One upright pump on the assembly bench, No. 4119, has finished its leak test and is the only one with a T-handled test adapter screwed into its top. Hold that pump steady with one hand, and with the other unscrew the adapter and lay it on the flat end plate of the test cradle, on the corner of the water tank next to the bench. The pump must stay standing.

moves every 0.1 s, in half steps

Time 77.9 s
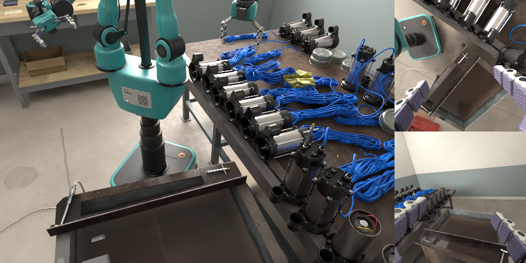C541 R375612513562507422425532443116e410563620 L545618511500600500593500463116e464560581

R500498503 L500498503
R500500503 L500500503
R500508503e500510500 L500508503e500510500
R500520503e500522500 L500518503e500522500
R500534503e501538502 L500532503e500538500
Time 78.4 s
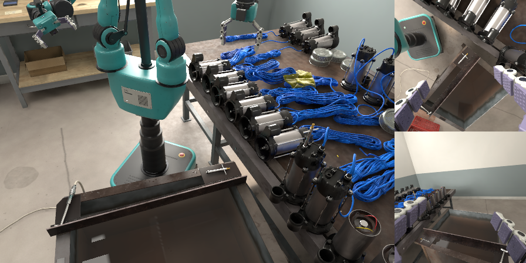C541 R375613513562507422425532443116e410564620 L545619511500600500593500463116e464561581

R500546503e500548500 L500546503e500548500
R500558503e496554498 L500558503e498554501
R500566503e492554493 L500566503e498558501
R500564503e495556496 L500564503e498558501
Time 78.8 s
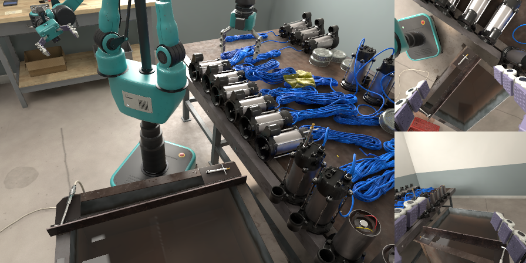C541 R375622513563507422425532442116e409571619 L545628511500600500593500463116e464569581

R500560503e498558497 L500560503e498558501
R500556503e500558500 L500556503e498558501
R500556503e500558500 L500556503e498558501
R500554503e501558502 L500554503e498558501
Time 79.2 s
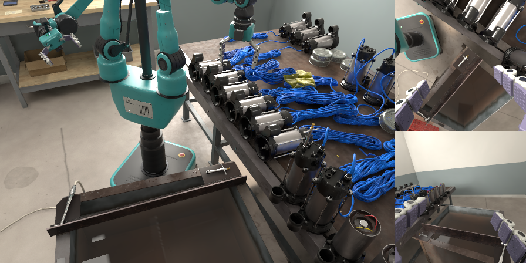C541 R375631513563507422425532442116e409580619 L545638511500600500593500463116e464578581

R500554503e500558500 L500554503e498558501
R500552503e501558502 L500552503e498558501
R501554504e500558500 L500554503e498558501
R500556503e500558500 L500556503e498558501
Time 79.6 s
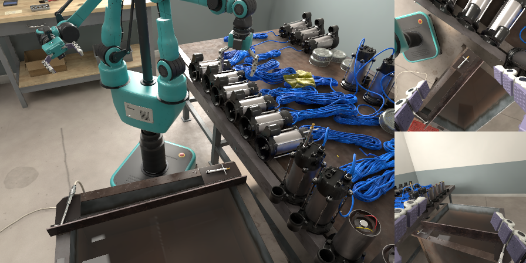C541 R375639513563507422425532442116e409589619 L545645511500600500593500463116e464587581

R500554503e500558500 L500554503e498558501
R500554503e500558500 L500554503e498558501
R500554503e501558502 L500552503e498558501
R500556503e500558500 L500554503e498558501
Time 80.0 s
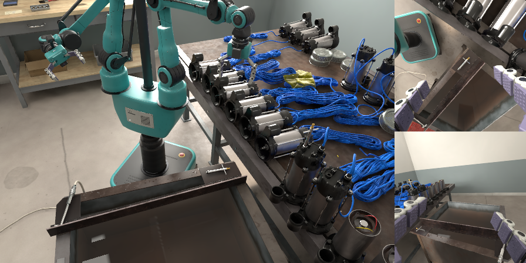C541 R375648513563507422425532442116e409598619 L545654511500600500593500463116e464596581

R500556503e499558498 L500556503e498558501
R500554503e500558500 L500554503e498558501
R500554503e500558500 L500554503e498558501
R500554503e500558500 L500554503e498558501
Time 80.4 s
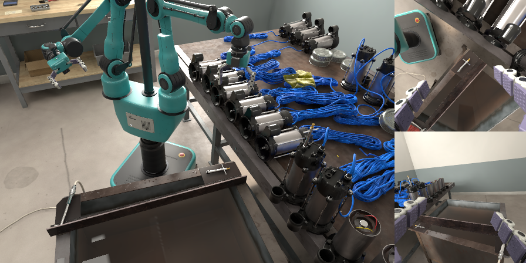C541 R375658513563507422425532442116e409607619 L545664511500600500593500463116e464605581

R500550503e504558502 L500550503e500558500
R500542503e508560507 L500542503e500558500
R500530503e508548507 L500528503e500544500
L500516503
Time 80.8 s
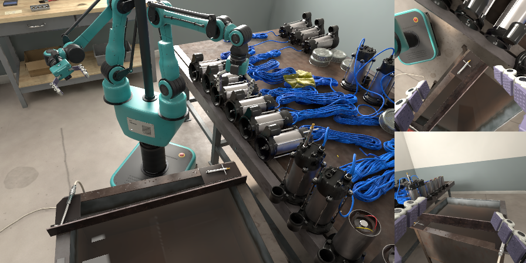C541 R375666513563507422425532443116e410616620 L545672511500600500593500463116e464614580

hold
hold
hold
hold
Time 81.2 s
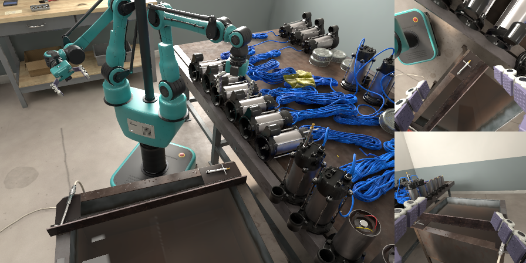C541 R375666513563507422425532443116e410618620 L545673511500600500593500463116e464615580

hold
R512498493498498501500 L504504492502502496500
R528498484496494501500 L510512480507506492500
R557500466494486502500 L521524457514512485500
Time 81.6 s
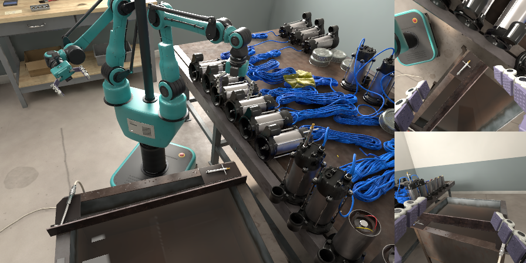C541 R377667512563507423425532442116e410618620 L545674510502600501592499462116e464615580

R581500451492482503500 L533536436520518480500
R600500437491476504500 L540546419525522474500
R612500430488474504500 L544552411528524470500
R617500427488472504500 L546556407529524469500
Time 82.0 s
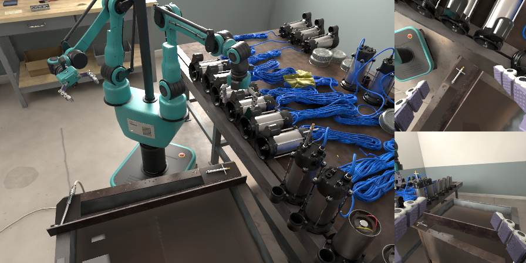C541 R390667503571505430432527432116e403616619 L551680499515598513587493452116e473614573

R618500428488472504500 L545556405529524469500
R620500427488472504500 L546556404529524469500
R620498427488472504500 L546554404529526469497
R620500427488472504500 L546554404529526469500
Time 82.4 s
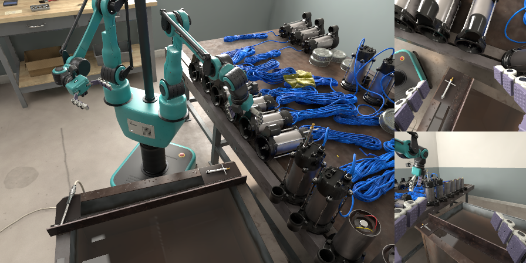C541 R409667491581502442442521421116e393615610 L558689484533591525579488439116e482616558

R620500427488472504500 L546554404528526467496
R620500427488472504500 L545554405528526467500
R620500427488472504500 L545554405529526469500
R620500427488472504500 L545552405529526469500
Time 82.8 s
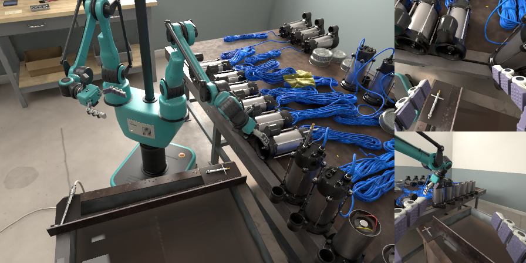C541 R425668481588501453453516413116e389615595 L565697471550581532569486429112e488621541

R620500427488472504500 L546554404529526469500
R620500427486472505500 L547554406529526469500
R618500428486472505500 L549554407529526469500
R617500427488474504500 L554554411530526466500
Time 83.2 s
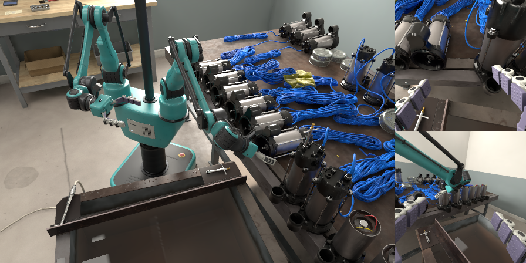C541 R446668467595501468468508405116e390618579 L573707453569563536554489417112e493632523

R616498428488474504500 L558556413530526466500
R604498436490476503500 L564558421528526467500
R587498446490480503500 L569558432529524469500
R557498466 L568550450525522474500
